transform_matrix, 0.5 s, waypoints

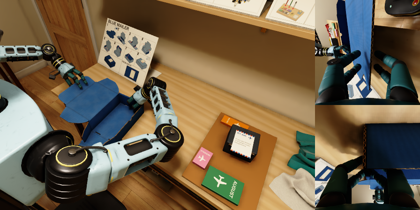R 524 19 50, -7 64 -77, -99 -11 0, 3, tips 19 -9 130, 19 10 131, -19 10 130, -19 -9 130. L 413 272 106, 9 -76 -64, -7 64 -77, 29, tips 18 23 131, 19 -23 131, -19 -23 131, -19 23 131. Base. Camera 41 -485 743, 57 40 -72, 59 -81 2
right matrix: 0.087 -0.994 -0.068 0.524 -0.761 -0.110 0.640 0.019 -0.643 -0.004 -0.765 0.050; gripper: 0.003; thumb: 0.019 -0.009 0.130; index: 0.019 0.010 0.131; middle: -0.019 0.010 0.130; ring: -0.019 -0.009 0.130
left matrix: -0.994 -0.075 0.085 0.413 -0.113 0.638 -0.762 0.272 0.003 -0.767 -0.642 0.106; gripper: 0.029; thumb: 0.018 0.023 0.131; index: 0.019 -0.023 0.131; middle: -0.019 -0.023 0.131; ring: -0.019 0.023 0.131
base: 0.000 0.000 0.000

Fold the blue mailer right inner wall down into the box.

right matrix: 0.086 -0.994 -0.065 0.524 -0.761 -0.108 0.640 0.019 -0.643 -0.006 -0.765 0.050; gripper: 0.000; thumb: 0.019 0.008 0.121; index: 0.019 -0.017 0.115; middle: -0.019 -0.016 0.115; ring: -0.019 0.015 0.115
left matrix: -0.993 -0.080 0.091 0.413 -0.121 0.636 -0.762 0.250 0.003 -0.767 -0.641 0.172
